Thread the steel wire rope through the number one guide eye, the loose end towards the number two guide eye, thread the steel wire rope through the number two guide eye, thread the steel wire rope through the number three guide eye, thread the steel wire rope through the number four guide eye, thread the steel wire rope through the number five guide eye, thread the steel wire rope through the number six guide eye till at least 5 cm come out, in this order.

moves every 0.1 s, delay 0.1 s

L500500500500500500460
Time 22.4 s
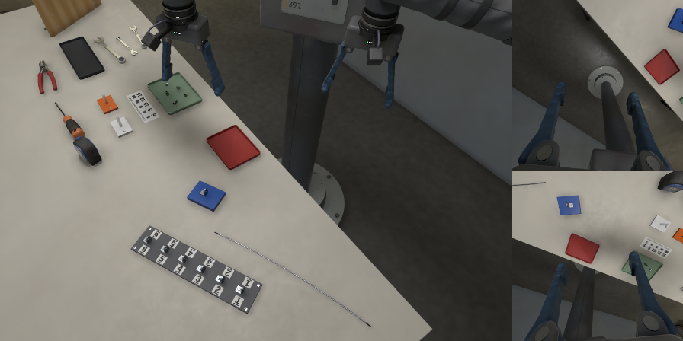C553 R463643419500600500407500537124e409583482 L556639404500600500407500537124e637594392

L496503491500490500460
L489508478500475500460
L483514465500462500460
L479517458500454500460
L479518456500451500460
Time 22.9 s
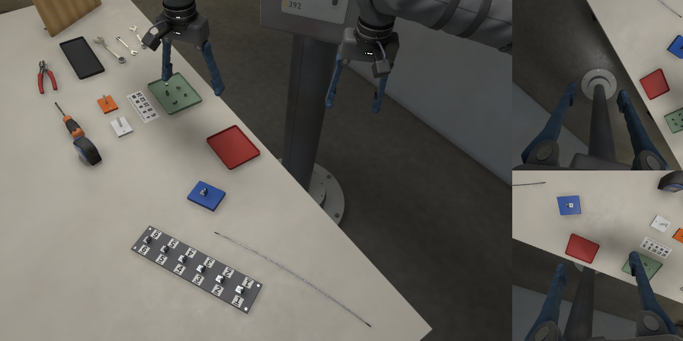C553 R463643419500600500407500537124e409583482 L553641397500600500401500511082e634595391

L478518455499450500460
L478519455499450500472e477519491
L478519454499450500500e476521491
L478520455499450500500
L478520455499450500500
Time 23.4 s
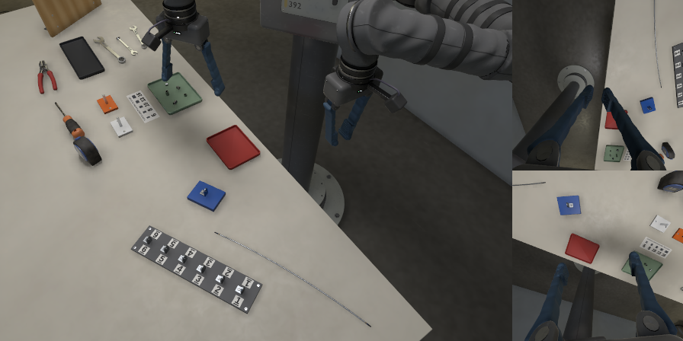C553 R463643419500600500407500537124e409583482 L544649379500600501416501445019e626602388

L478521455499450500500
L479521455499449500500
L479522456499449500500e470522495
L479523456498449500500e469521496
L479524457498450500500e468516497
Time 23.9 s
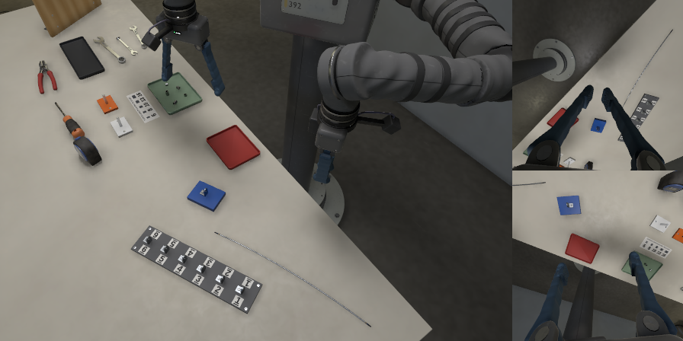C553 R463643419500600500407500537124e409583482 L535657361500600501471501404019e614609385

L479525457498450500500e467514498
L479526458499450500500e466510499
L479527458499450500500e464510500
L480529459499450500500e462508501
L481531460498450500500e460509503
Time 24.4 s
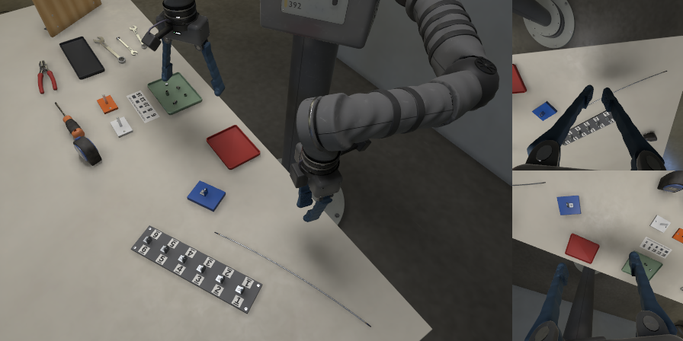C553 R463643419500600500407500537124e409583482 L527667344501600502539501408019e600614384

L481535462498453500500e458510505
L482539463498459500500e454510507
L484543468498470500500
L488545475
L492538484
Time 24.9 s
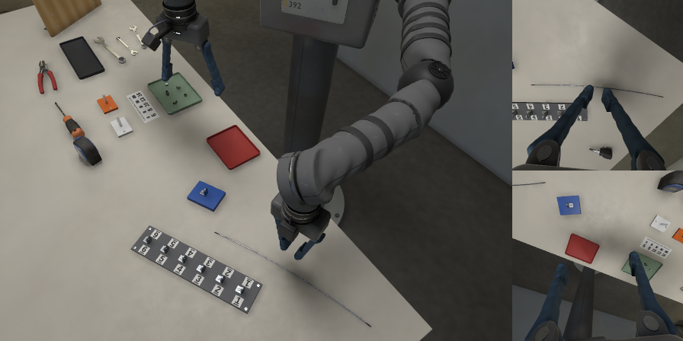C553 R463643419500600500407500537124e409583482 L520682330501600501582500443019e582617386

L496524491
hold
hold
hold
hold
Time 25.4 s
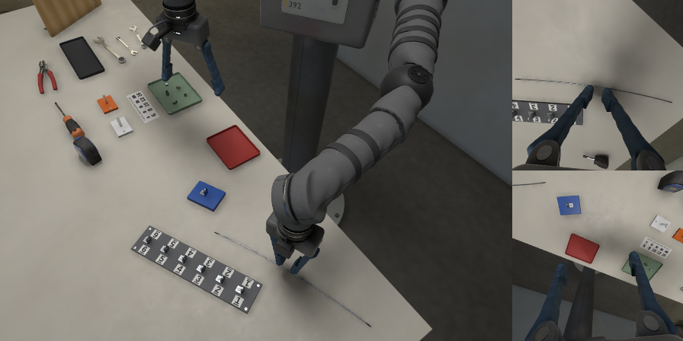C553 R463643419500600500407500537124e409583482 L518690327500600500584500446019e574621389

L500502500
L499512499
L499522499
L499524499
L500520500
L505512501500505500500
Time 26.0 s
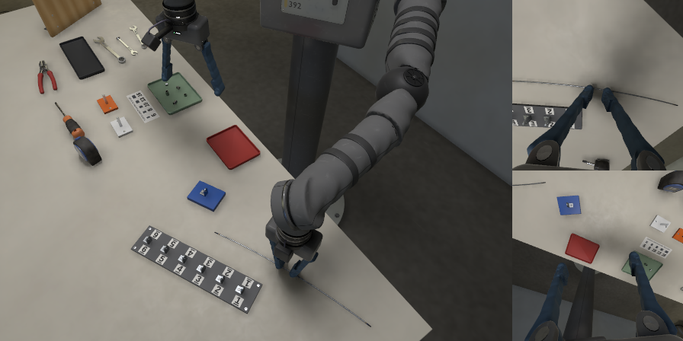C553 R463643419500600500407500537124e409583482 L518695327500600500584500446019e573624390

L511506502500510500500
L517503503500516500500
L521501505500521500500
L524500505500524500500
L526500506500525500500
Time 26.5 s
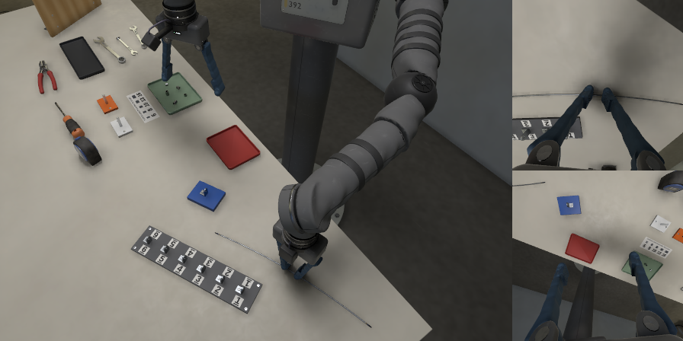C553 R463643419500600500407500537124e409583482 L522698328500600500575499434019e580626388

L526500506501525501500
L526500506501525500500
L526500506501525500500
L526500506501526500500
L526500506501526500500
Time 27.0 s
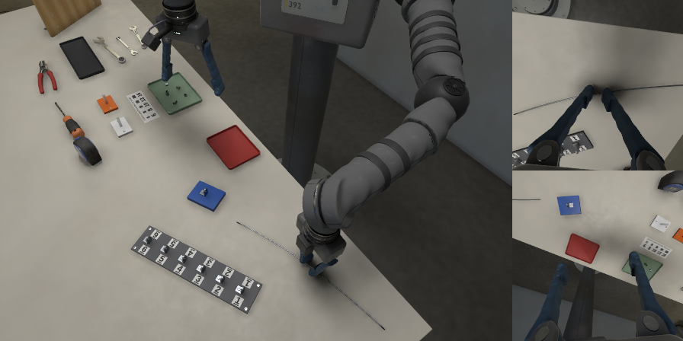C553 R463643419500600500407500537124e409583482 L533698330500600500548499412019e594626386

L526500507501526500500
L526500506500525500500
L526500506500525500500
L526500506500525500500e528500502
L526500506501526500500
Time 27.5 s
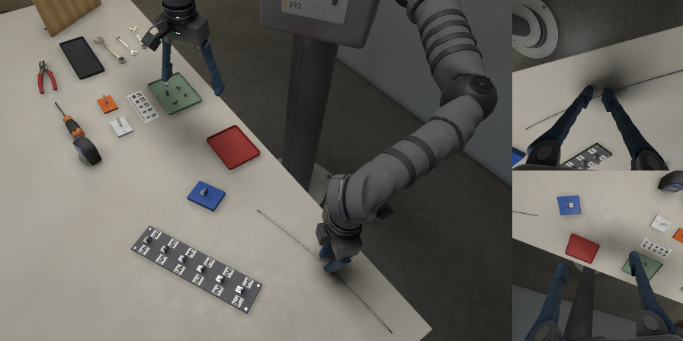C553 R463643419500600500407500537124e409583482 L544698332500600499511499401019e609625386

L526500506501526500500
L524500506501524500500
L518500504500517500500
L510500503
hold
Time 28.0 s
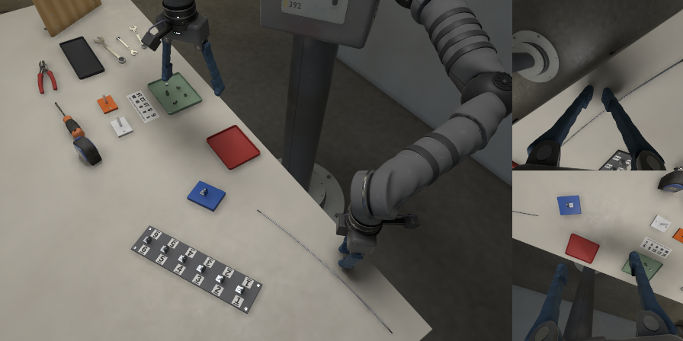C553 R463643419500600500407500537124e409583482 L553698334500600500481500402019e617624387

hold
hold
hold
L496492499500491500500
L491485499500480500500
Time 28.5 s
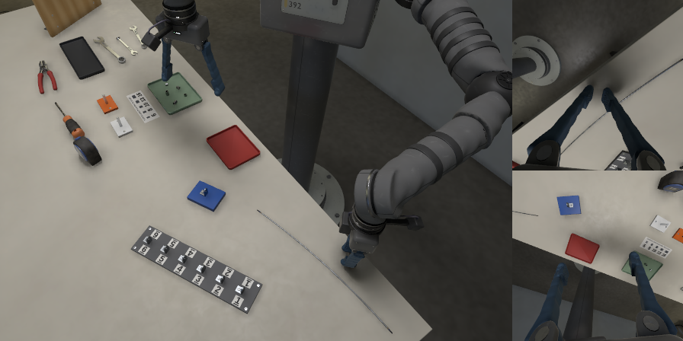C553 R463643419500600500407500537124e409583482 L554698335500600500479500402019e618624387

L485482498500468500500
L480484498500459500500
L475488497500453500500
L473493497500451500500
L472499497500451500500
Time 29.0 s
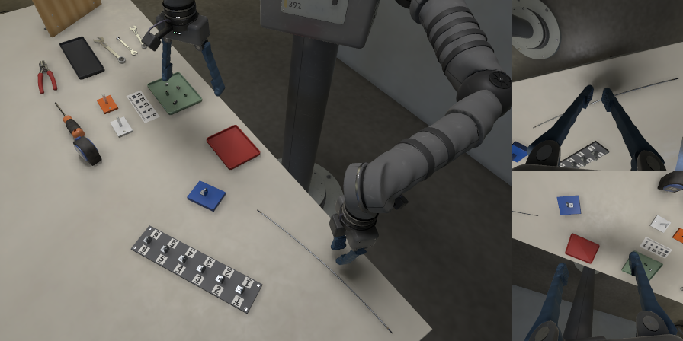C553 R463643419500600500407500537124e409583482 L547692334500600500527500404019e613623386

L473505497500454500500
L477512498500467500500
L483516498
L490518499
L495515499
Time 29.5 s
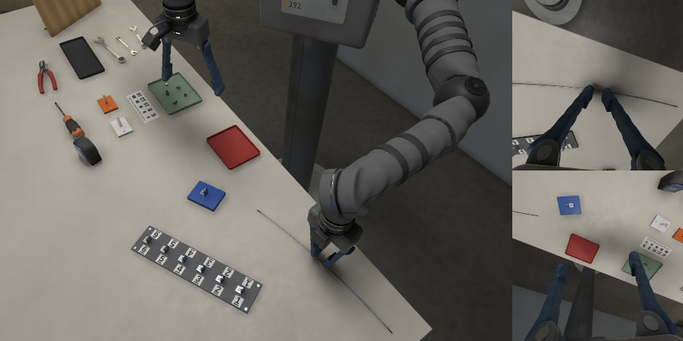C553 R463643419500600500407500537124e409583482 L538695333500600500569500427019e603626386

L498511500
hold
hold
hold
L505503500500508500500e504504501
L510504501500515500500
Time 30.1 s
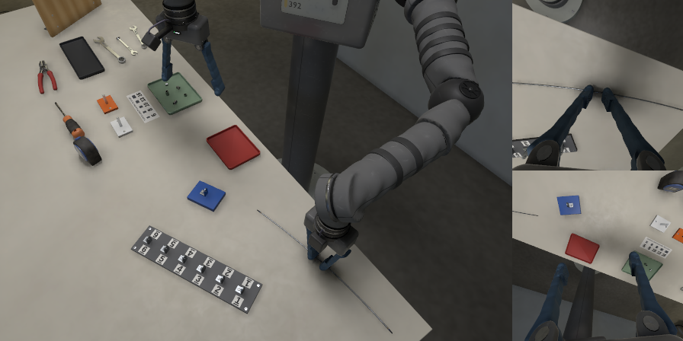C553 R463643419500600500407500537124e409583482 L537698333500600500569500428019e601628386

L514504501500522500500
L516504501500524500500
L517504502500525499500
L518503502500526499500
L517504502501526499500
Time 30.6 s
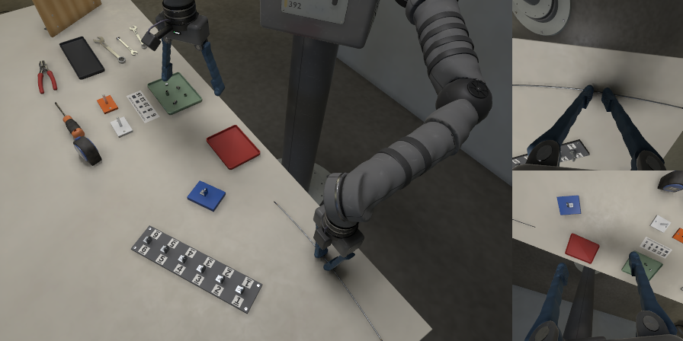C553 R463643419500600500407500537124e409583482 L541698333500600499546500411019e607627386

L518504502501526500500
L517504502500526500500
L518504502500526500500
L518503502500526499500
L517503502501526499500
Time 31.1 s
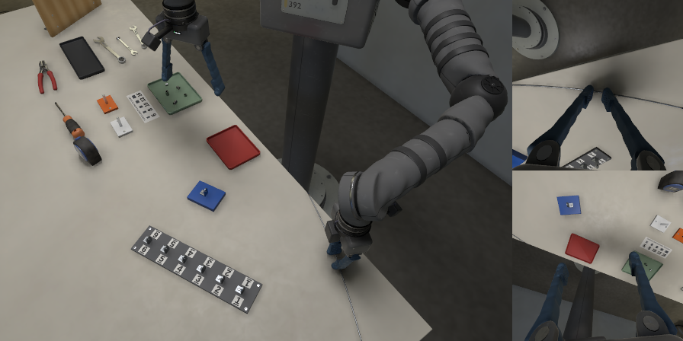C553 R463643419500600500407500537124e409583482 L547698334499600499515500401018e612626386

L517504502501526499500
L516504502500525500500
L513504501500518500500
L509504501500511500500
hold
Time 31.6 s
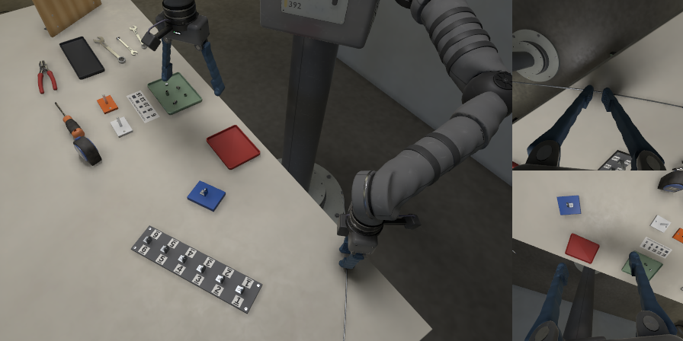C553 R463643419500600500407500537124e409583482 L553698334500600500481499402018e618623387

hold
hold
hold
L503495505500508498500
L504487510500518497500
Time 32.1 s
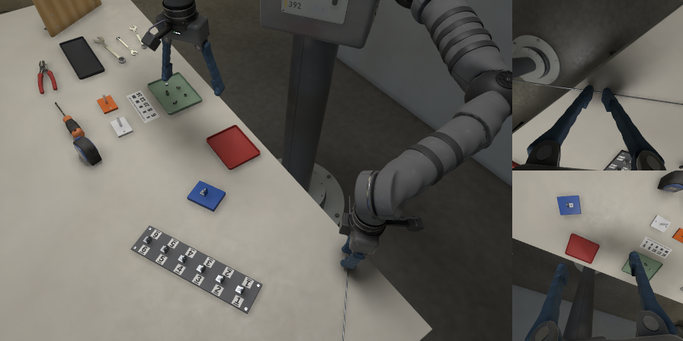C553 R463643419500600500407500537124e409583482 L553698334500600500478500403018e618623387

L505483517499532496500
L505482522498542496500e516485502
L506487527497548495500
L507491529496551495500
L506496530496552495500
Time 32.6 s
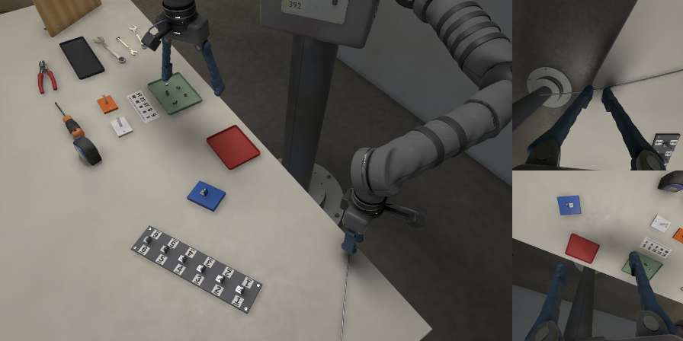C553 R463643419500600500407500537124e409583482 L556692342504600495435499424019e623618387

L506499530495553496500
L506504530495553497500
L505508529495552498500
L504515526495549499500
L503521521495544499500
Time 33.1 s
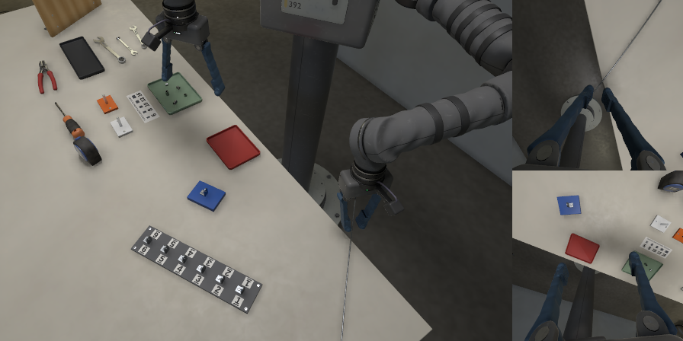C553 R463643419500600500407500537124e409583482 L558693353502599485401500487019e634614390

L502525514497531500500
L501524508
L500518504500507500500
hold
hold
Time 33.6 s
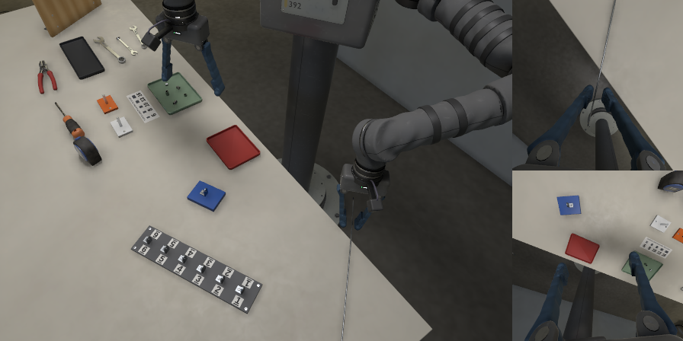C553 R463643419500600500407500537124e409583482 L559702358496598482402500521019e639617393

hold
hold
hold
hold
hold
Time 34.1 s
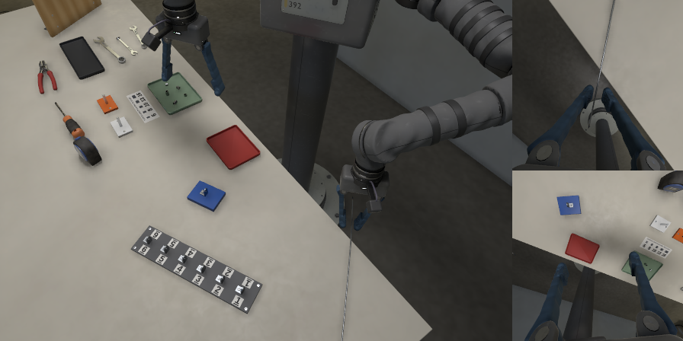C553 R463643419500600500407500537124e409583482 L559702358496598482402500521019e639617393

hold
L500500500500500500482
hold
hold
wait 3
L500494500
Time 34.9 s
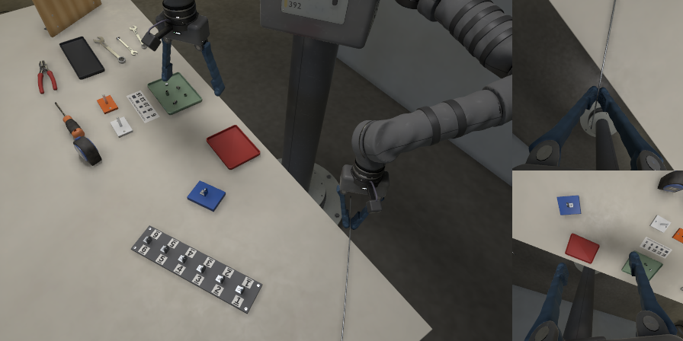C553 R463643419500600500407500537124e409583482 L559702358496598482402500521001e639617393

L500482500
L497471494500497500500
L491466483500491500500
L486469470501485501500
L483478461502480504500
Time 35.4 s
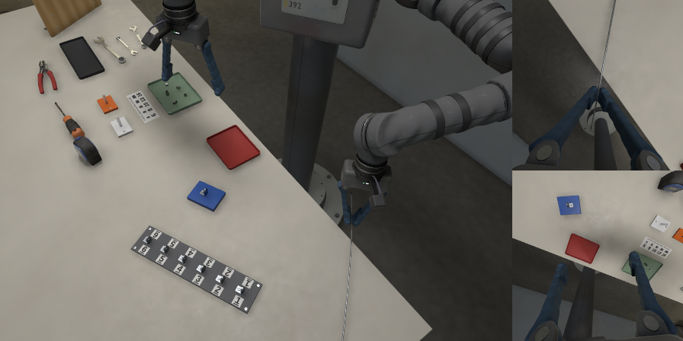C553 R463643419500600500407500537124e409583482 L558695356497598481402500518001e638614392

L483487456501478507500
L485495454501477510500
L486498452500477511500
L487499451499477512500
L488500451498478512500e484516497
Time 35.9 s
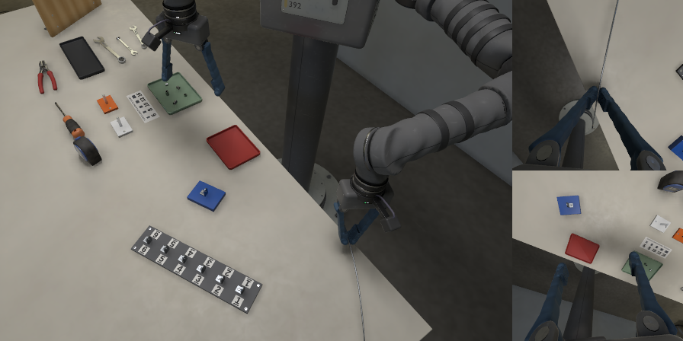C553 R463643419500600500407500537124e409583482 L551689339493598483401491489001e630614389

L488500451497478511500
L488500451496478511500
L488500451495477511500
L487501452494477511500
L486500452493477510500
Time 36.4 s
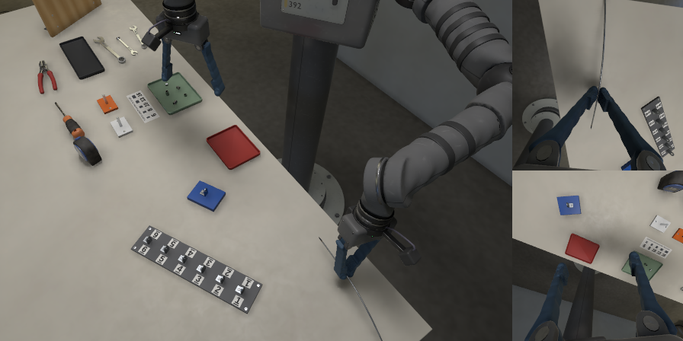C553 R463643419500600500407500537124e409583482 L546689320485596477412476460001e622619387

L483500453492478509500
L479500455491478508500
L473500459490477508500
L466501467489477508500
L460502478490478507500
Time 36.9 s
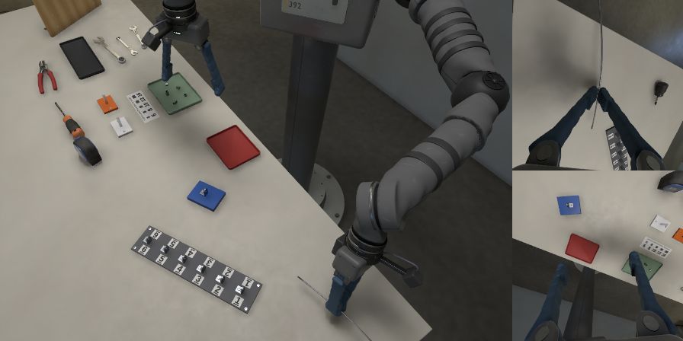C553 R463643419500600500407500537124e409583482 L538689300483590461434460436001e605624386

L455502492490481506500
L455502503492485504500
L458501511
L467500512497495501500
L479500509
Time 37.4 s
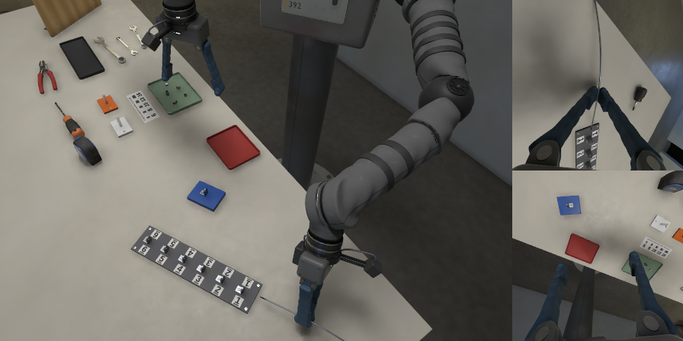C553 R463643419500600500407500537124e409583482 L523690298486585449452450428001e594626386

hold
L496500502499500500500
hold
hold
hold
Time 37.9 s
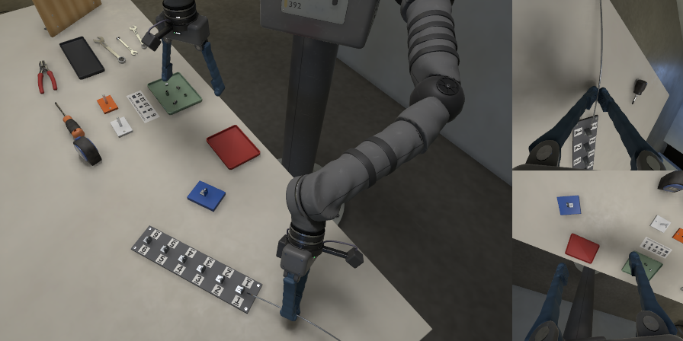C553 R463643419500600500407500537124e409583482 L517690301487584448453448428001e591626386

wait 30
L498499502
L495498505
L491499507
L488500508e494496500
L484506509e489498501
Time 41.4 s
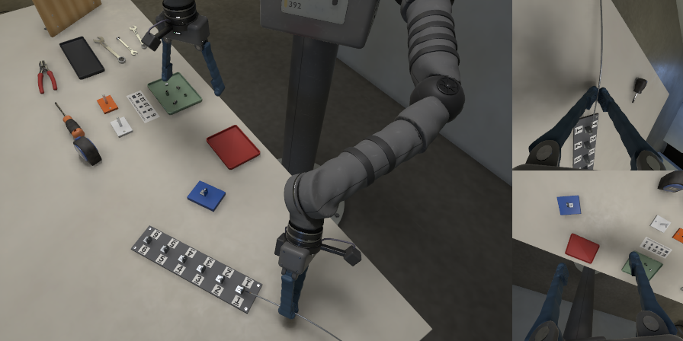C553 R463643419500600500407500537124e409583482 L516690302487584448453448428001e591626386

L480510510
L478512510
L478511510
L484507508
hold
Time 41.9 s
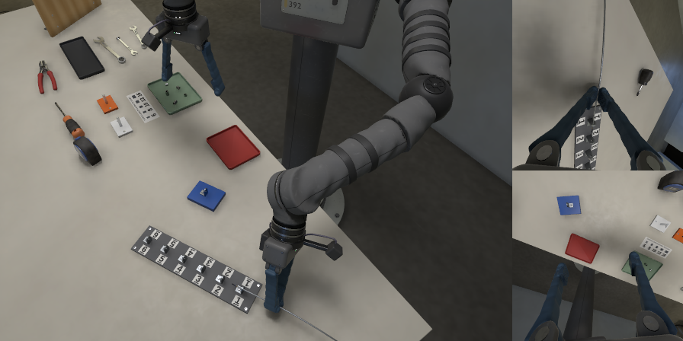C553 R463643419500600500407500537124e409583482 L509693305487584448453448428001e585626387

hold
hold
L499500500
hold
hold
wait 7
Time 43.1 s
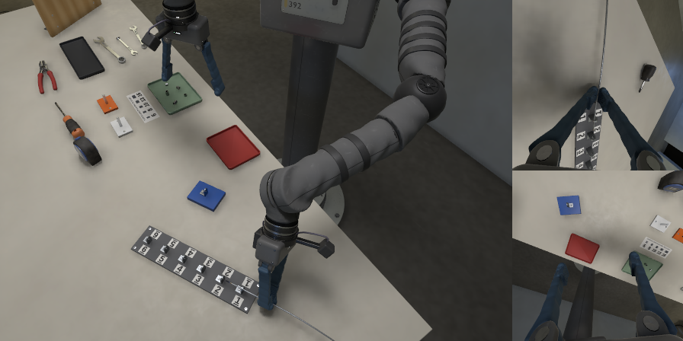C553 R463643419500600500407500537124e409583482 L506694307487584448453448428001e583627388

hold
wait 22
L500501500
L500502500
L498502501
L496502502
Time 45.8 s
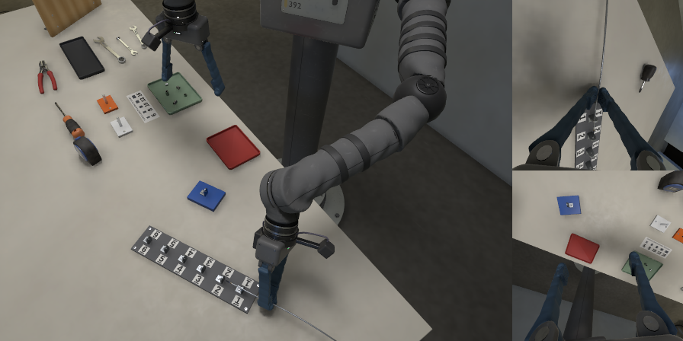C553 R463643419500600500407500537124e409583482 L506694307487584448453448428001e583627388

L492501504
L489501506501500502500
L482500509503500506500e495497500
L477500511505500510500
L481499510505500509500
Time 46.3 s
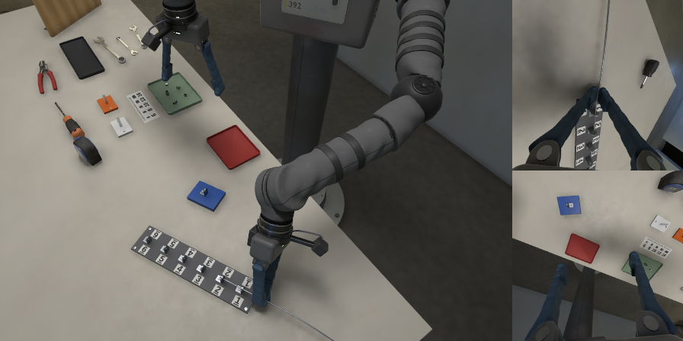C553 R463643419500600500407500537124e409583482 L502695309484585449455448427001e581627388

hold
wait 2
L499500500
hold
L500500500500500500517
L500500500
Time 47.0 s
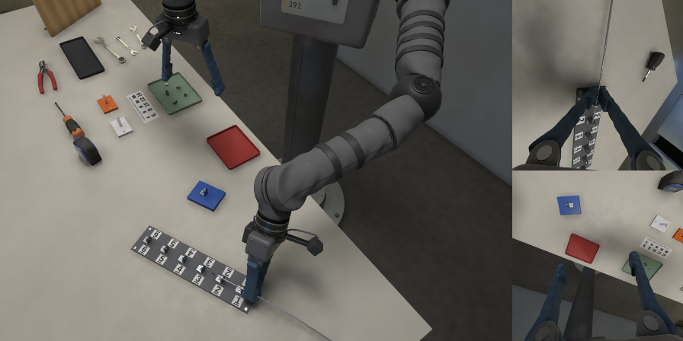C553 R463643419500600500407500537124e409583482 L498694311479585452458448425001e581627388

hold
hold
hold
hold
L502500499
L511500494503501500500
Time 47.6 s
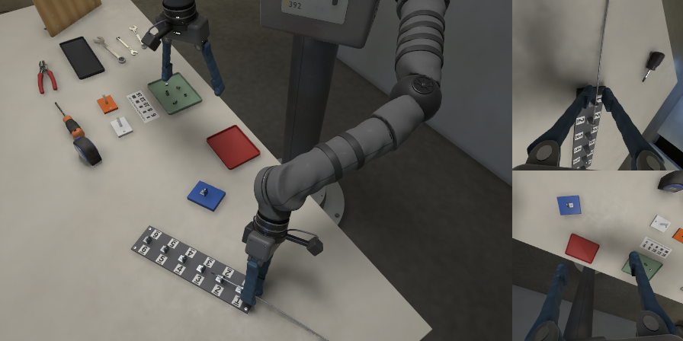C553 R463643419500600500407500537124e409583482 L498694311479585452458448425018e581627388

L522501489506501500500
L531502484509501501500
L534503482510501501500
L535505482511502501500
L535506481511502501500
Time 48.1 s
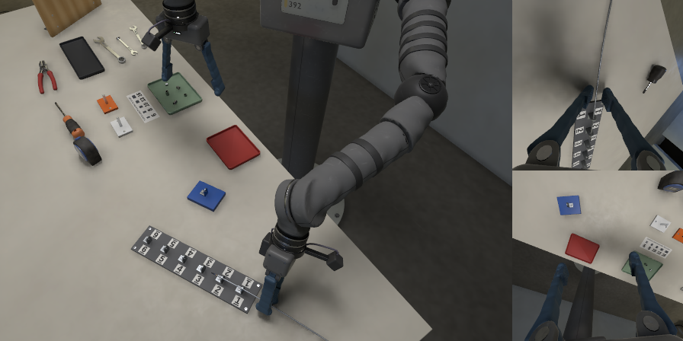C553 R463643419500600500407500537124e409583482 L507695306478589461458455421018e583626388

L535508482510502500500
L533508483510501500500
L524507488
hold
L511506495501500499500
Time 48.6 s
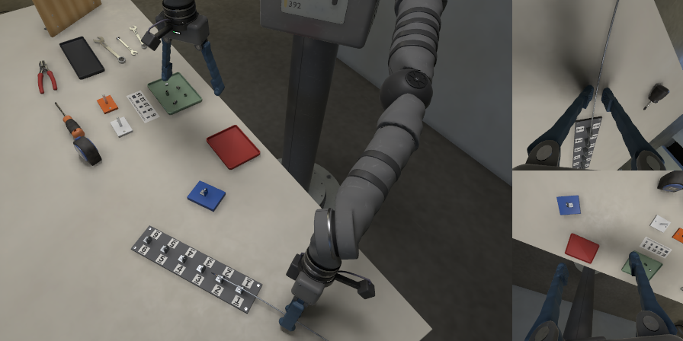C553 R463643419500600500407500537124e409583482 L518697300476593474456465417018e575624389

hold
hold
hold
hold
L506506497499500499482
hold
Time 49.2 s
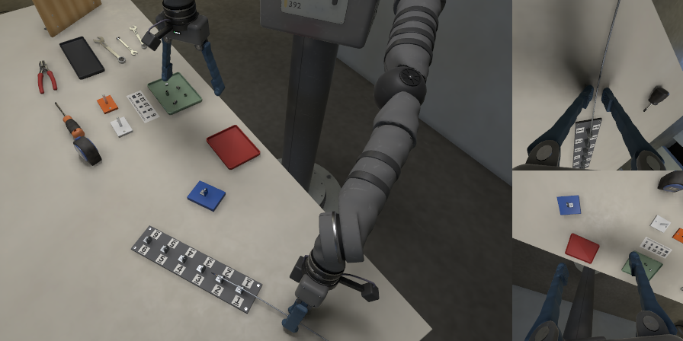C553 R463643419500600500407500537124e409583481 L519697300476594475456466417018e572624390

hold
hold
hold
hold
L499500500499500499500
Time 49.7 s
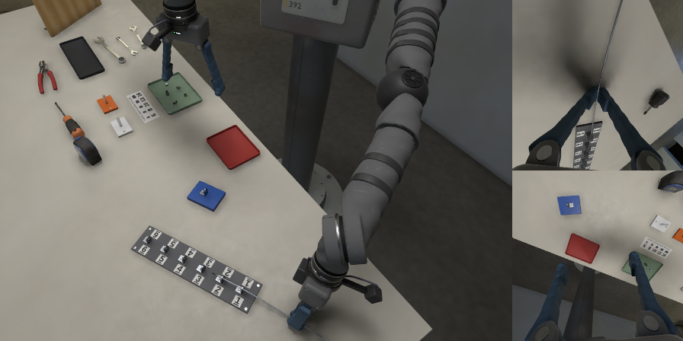C553 R463643419500600500407500537124e409583481 L521698299476594474456466417001e573624390

L497493501496499494500
L494485503491499488500
L492477504488499483500
L492475505486499480500
L491474505485499479500
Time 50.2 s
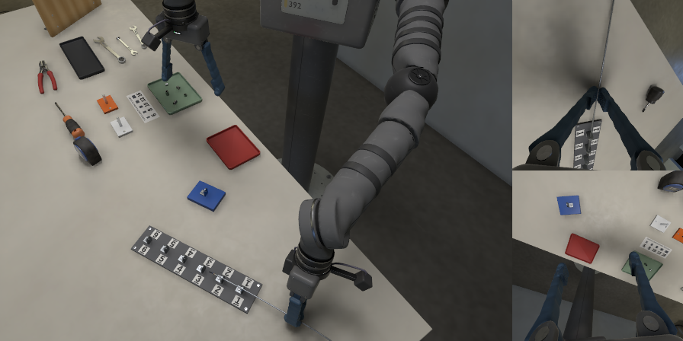C553 R463643419500600500407500537124e409583482 L519693300489593465452464420001e577622388

L491474505486498480500
L494479504489499485500
L497488502494499491500
hold
hold
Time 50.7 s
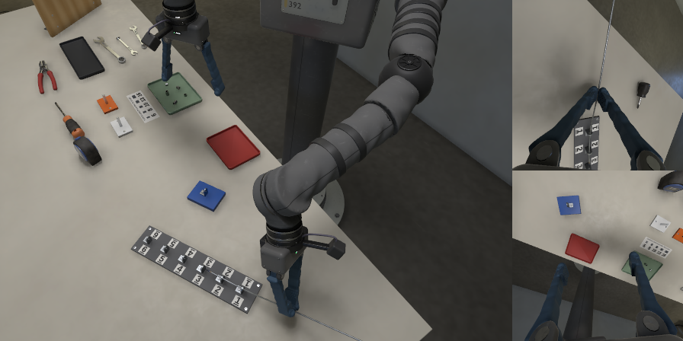C553 R463643419500600500407500537124e409583482 L517686301508587451446463425001e572616389

L500499500
hold
hold
hold
hold
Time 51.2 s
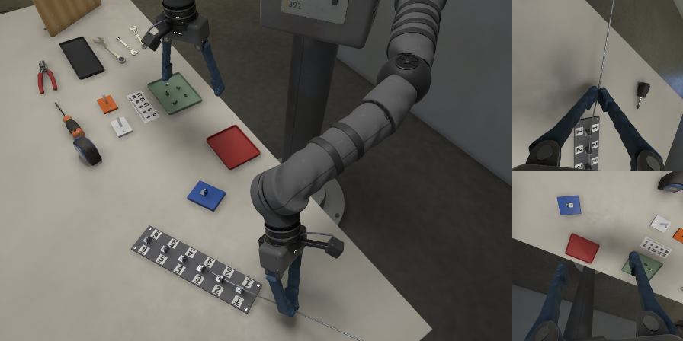C553 R463643419500600500407500537124e409583482 L517685301509587451445463425001e572616389

hold
hold
L496502502
L492504504
L486509508500500501500
L481513510
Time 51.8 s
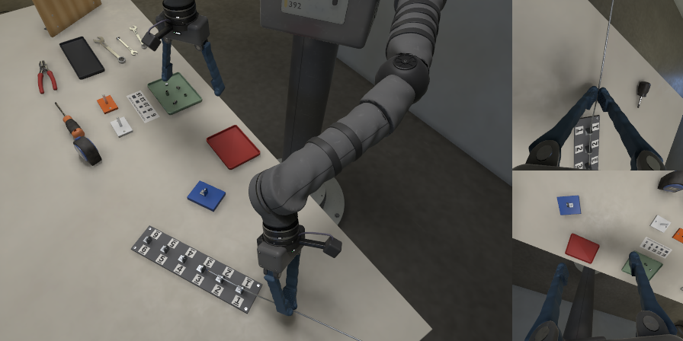C553 R463643419500600500407500537124e409583482 L515686302509587451446463424001e571616389

L477515512501500502500
L476514512501500502500
L482509510501500502500
L490505506
hold
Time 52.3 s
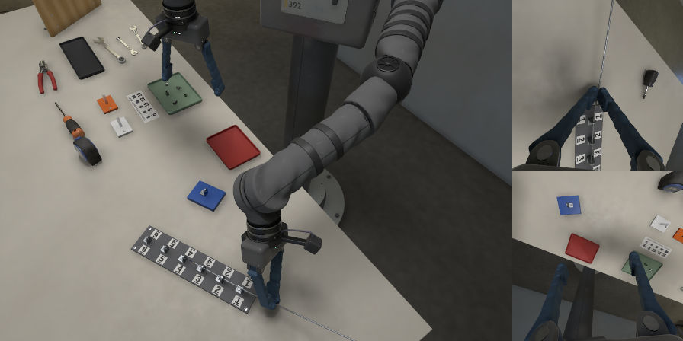C553 R463643419500600500407500537124e409583482 L507691306507588452447463424001e565619392

hold
hold
hold
L496502502501500503500
L491504504503500506500
L486506507505500510500
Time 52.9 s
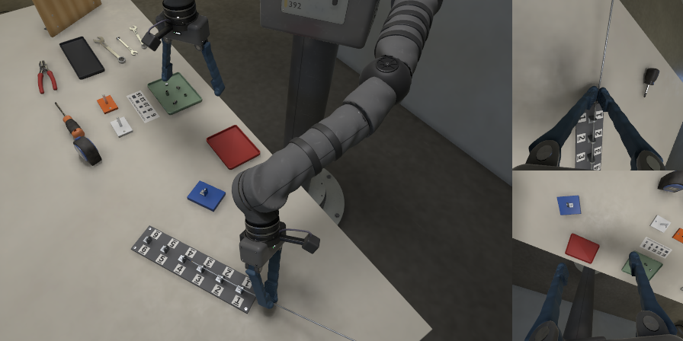C553 R463643419500600500407500537124e409583482 L506691307506588453447463424001e564619392

L483506509507500513500
L481506510508500515500
L481505509508500516500
L486504507506500512500
hold
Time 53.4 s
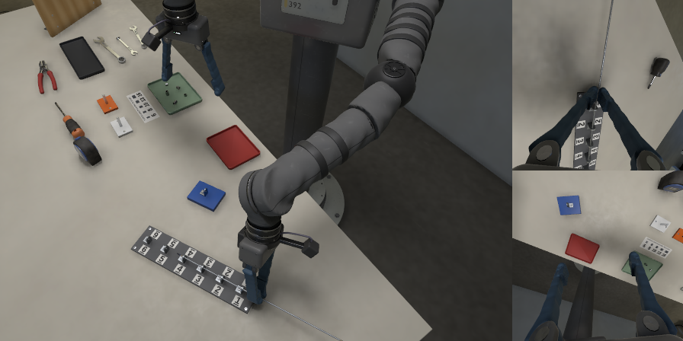C553 R463643419500600500407500537124e409583482 L500694310491592461453461420001e567621391

hold
hold
L499500500501500501500
hold
hold
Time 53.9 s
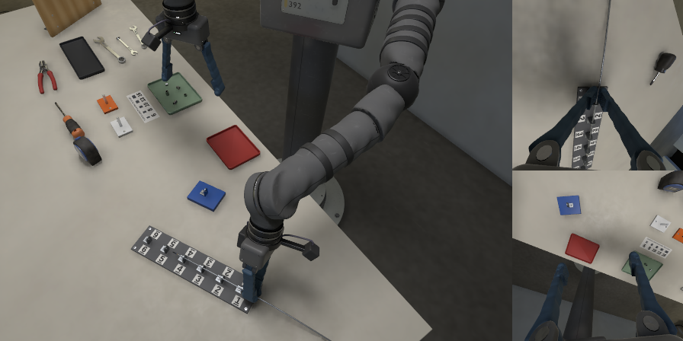C553 R463643419500600500407500537124e409583482 L498694311485592464456461419001e569622391

hold
L500500500500500500517
hold
hold
hold
L503500499
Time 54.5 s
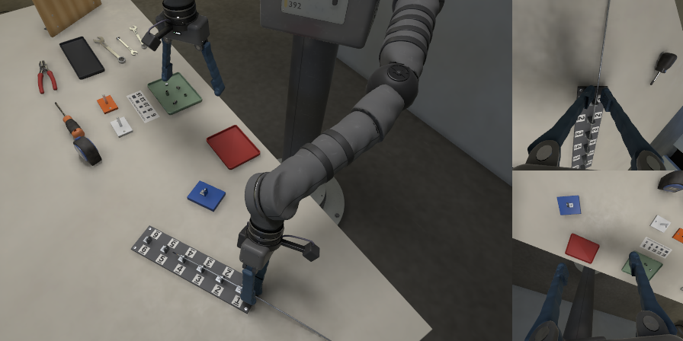C553 R463643419500600500407500537124e409583482 L498694311485592464456461419018e568622391

L514500492501500501500
L527501485502501502500
L538502479504501503500
L543504477504501504500
L544505476505500504500
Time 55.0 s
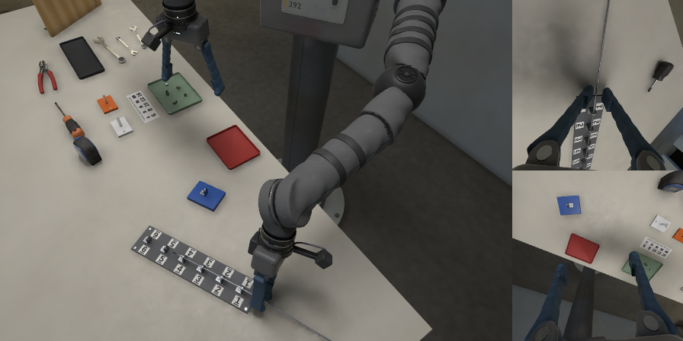C553 R463643419500600500407500537124e409583482 L505694308483593466456462419018e573623390

L543507477504500504500
L538508480504500503500
L531507484503500503500
L526507486503500502500
L522506489502500502500e463496511
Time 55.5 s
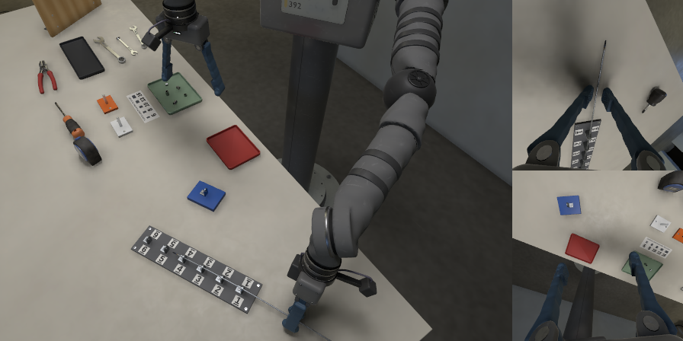C553 R463643419500600500407500537124e409583482 L521697299479593472458465417018e577624389

Le466496511
hold
hold
L507506498499500498500
hold
